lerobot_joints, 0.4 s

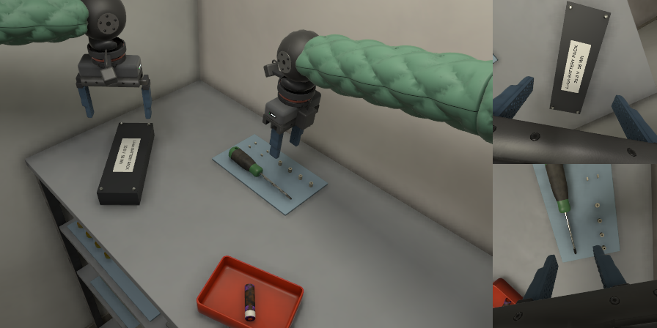R joints 85 39 -102 82 88 -71 -8, 908 -237 131, 4 5 -100, 78 -62 0, 50. L joints 82 29 -94 78 85 -80 -121, 918 117 161, 0 0 -100, -16 99 0, 110. Torso joints 842. Base. Camera 208 -237 698, 74 8 -67, 14 -99 4
{"right_j1.pos": 84.7, "right_j2.pos": 38.6, "right_j3.pos": -101.6, "right_j4.pos": 81.7, "right_j5.pos": 88.1, "right_j6.pos": -70.6, "right_j7.pos": -7.9, "right_grip.pos": 46, "left_j1.pos": 82.3, "left_j2.pos": 28.7, "left_j3.pos": -94.3, "left_j4.pos": 77.7, "left_j5.pos": 84.6, "left_j6.pos": -80.5, "left_j7.pos": -120.9, "left_grip.pos": 100, "t1.pos": 841.6, "forward.pos": 0.0, "left.pos": 0.0, "turn_left.pos": 0.0}

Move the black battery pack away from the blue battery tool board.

{"right_j1.pos": 84.8, "right_j2.pos": 38.7, "right_j3.pos": -101.6, "right_j4.pos": 81.7, "right_j5.pos": 88.0, "right_j6.pos": -70.6, "right_j7.pos": -7.9, "right_grip.pos": 46, "left_j1.pos": 82.6, "left_j2.pos": 28.7, "left_j3.pos": -94.1, "left_j4.pos": 77.8, "left_j5.pos": 84.8, "left_j6.pos": -80.9, "left_j7.pos": -120.9, "left_grip.pos": 100, "t1.pos": 841.6, "forward.pos": 0.0, "left.pos": 0.0, "turn_left.pos": 0.0}
